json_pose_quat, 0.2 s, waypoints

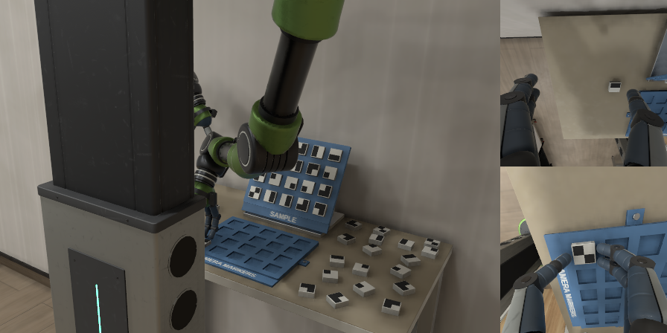R 319 173 35, 0 0 -100, 100 -3 0, 37, tips 0 -27 145, 12 27 147, -12 27 147. L 614 400 158, -1 0 -100, -13 -99 0, 126, tips 0 75 145, 12 -74 147, -12 -74 147. Base. Camera -629 -540 632, 81 49 -32, 52 -85 3
{"right": {"position": [0.319, 0.173, 0.035], "rotation": [0.001, 0.716, 0.698, 0.003], "gripper": 0.037, "thumb": [0.000, -0.027, 0.145], "index": [0.012, 0.027, 0.147], "middle": [-0.012, 0.027, 0.147]}, "left": {"position": [0.614, 0.400, 0.158], "rotation": [0.002, 0.998, -0.064, -0.004], "gripper": 0.126, "thumb": [0.000, 0.075, 0.145], "index": [0.012, -0.074, 0.147], "middle": [-0.012, -0.074, 0.147]}, "base": [0.000, 0.000, 0.000]}

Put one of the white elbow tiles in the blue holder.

{"right": {"position": [0.330, 0.097, 0.075], "rotation": [0.002, 0.629, 0.765, 0.138], "gripper": 0.043, "thumb": [0.000, -0.031, 0.145], "index": [0.012, 0.029, 0.147], "middle": [-0.012, 0.029, 0.147]}, "base": [0.001, 0.000, 0.001]}
